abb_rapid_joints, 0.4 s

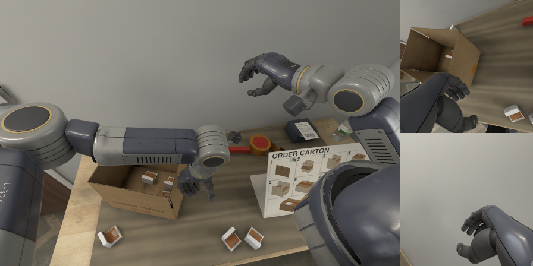R joints 96 68 -60 128 77 -56 11, 444 -290 518, 55 15 -82, 79 21 57, 25, tips 15 26 124, 21 67 126, 4 66 125, -13 67 121, -27 69 109. L joints -12 89 -100 91 84 -91 126, 294 -108 278, -45 -8 -89, -80 -39 45, 44, tips 15 -18 124, 21 -76 125, 4 -76 125, -12 -77 122, -28 -79 110. Torso joints 746. Base. Head -20 50. Camera 106 -29 803, 60 -22 -77, -34 -94 0
T_ROB_R: MoveAbsJ [96.1,67.7,-59.9,128.3,76.6,-55.7,10.6], vmax, fine, tool0;
T_ROB_R: g_MoveTo 25.2;
T_ROB_R: Set_thumb [15.0,26.5,124.4];
T_ROB_R: Set_index [21.5,67.1,125.7];
T_ROB_R: Set_middle [4.4,66.3,125.1];
T_ROB_R: Set_ring [-12.8,67.4,121.4];
T_ROB_R: Set_little [-27.3,69.2,109.4];
T_ROB_L: MoveAbsJ [-12.4,89.0,-99.6,90.9,84.2,-91.4,125.9], vmax, fine, tool0;
T_ROB_L: g_MoveTo 43.7;
T_ROB_L: Set_thumb [15.1,-17.6,124.0];
T_ROB_L: Set_index [20.7,-76.1,124.9];
T_ROB_L: Set_middle [3.8,-76.4,125.2];
T_ROB_L: Set_ring [-12.1,-77.3,121.8];
T_ROB_L: Set_little [-27.8,-79.0,109.5];
Set_torso [746.5];
Set_base [0.0,0.0,0.0];
Set_head [-20.0,50.0];

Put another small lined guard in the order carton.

T_ROB_R: MoveAbsJ [96.1,67.8,-59.9,128.4,76.5,-55.9,10.8], vmax, fine, tool0;
T_ROB_R: g_MoveTo 25.3;
T_ROB_R: Set_thumb [15.2,25.9,124.4];
T_ROB_R: Set_index [21.4,67.1,125.7];
T_ROB_R: Set_ring [-12.8,67.5,121.4];
T_ROB_R: Set_little [-27.2,68.9,109.4];
T_ROB_L: MoveAbsJ [-26.2,79.0,-105.4,81.2,76.9,-88.2,127.5], vmax, fine, tool0;
T_ROB_L: g_MoveTo 43.8;
T_ROB_L: Set_thumb [15.3,-17.5,124.0];
T_ROB_L: Set_index [20.6,-76.2,124.9];
T_ROB_L: Set_middle [3.9,-76.5,125.3];
T_ROB_L: Set_ring [-12.1,-78.0,121.8];
T_ROB_L: Set_little [-27.5,-79.7,109.5];
Set_base [0.1,0.1,0.0];
Set_head [-20.2,50.0];
